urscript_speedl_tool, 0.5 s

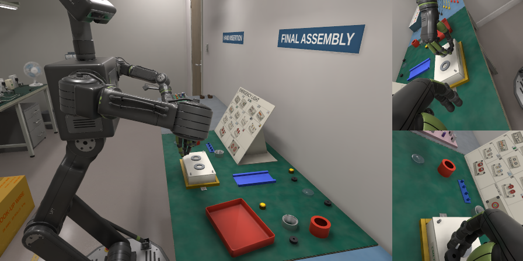R -55 467 927, 0 100 0, 47 0 88, 14, tips 15 30 124, 24 60 125, 6 59 125, -10 43 56, -22 42 51. L -151 413 1192, 0 100 -1, -42 0 91, 61, tips 15 -9 125, 23 -85 126, 6 -84 125, -10 -40 66, -22 -39 60. Base. Camera 564, 0 37 93, 100 1 0

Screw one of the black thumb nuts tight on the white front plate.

speedl(in_tool([0.067, 0.112, 0.007, 0.01, -0.01, -0.25]), a=5) # right
rq_move(255) # right
set_thumb([0.000, 0.000, 0.000]) # right
set_index([0.000, 0.000, 0.000]) # right
set_middle([0.000, 0.000, 0.000]) # right
set_ring([0.000, 0.000, 0.000]) # right
set_little([0.000, 0.000, 0.000]) # right
speedl(in_tool([0.000, 0.000, 0.000, 0.00, 0.00, 0.00]), a=5) # left
rq_move(94) # left
set_thumb([0.000, 0.000, 0.000]) # left
set_index([0.000, 0.000, 0.000]) # left
set_middle([0.000, 0.000, 0.000]) # left
set_ring([0.000, 0.000, 0.000]) # left
set_little([0.000, 0.000, 0.000]) # left
set_base([0.000, 0.000, 0.000])
